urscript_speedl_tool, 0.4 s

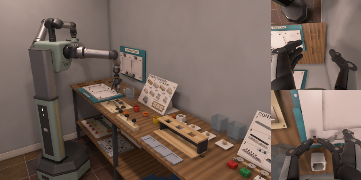R -201 734 2138, -1 100 2, -55 -2 83, 9, tips 0 -16 145, 23 80 145, 0 10 146, -23 87 141. L -732 347 2546, 0 100 -1, -45 1 90, 76, tips 0 48 145, 23 -46 147, 0 -46 146, -23 -46 147. Base. Camera 1619, 0 32 95, 100 0 0

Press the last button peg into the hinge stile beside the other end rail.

speedl(in_tool([0.001, -0.001, 0.013, 0.00, 0.00, 0.00]), a=5) # right
rq_move(255) # right
set_thumb([0.000, 0.000, 0.000]) # right
set_index([0.000, 0.000, 0.000]) # right
set_middle([0.000, 0.000, 0.000]) # right
set_ring([0.000, 0.000, 0.000]) # right
speedl(in_tool([0.000, 0.000, 0.000, 0.00, 0.00, 0.00]), a=5) # left
rq_move(100) # left
set_thumb([0.000, 0.000, 0.000]) # left
set_index([0.000, 0.000, 0.000]) # left
set_middle([0.000, 0.000, 0.000]) # left
set_ring([0.000, 0.000, 0.000]) # left
set_base([0.000, 0.000, 0.000])
